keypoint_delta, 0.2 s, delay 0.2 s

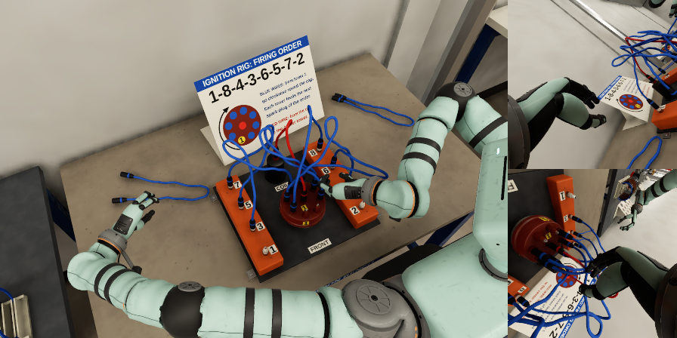R 178 786 506, -12 50 86, -97 12 -20, 23, tips 13 22 104, 20 57 105, 6 57 105. L -275 812 445, 30 66 69, -30 75 -59, 22, tips 13 -22 105, 20 -57 105, 5 -57 105. Base. Camera 1052, -2 83 56, 100 3 0

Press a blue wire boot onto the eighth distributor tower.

R547448577539536473528535485m500500500 L500500500500501500500501500t500500500i500500500m500500500 B500500500
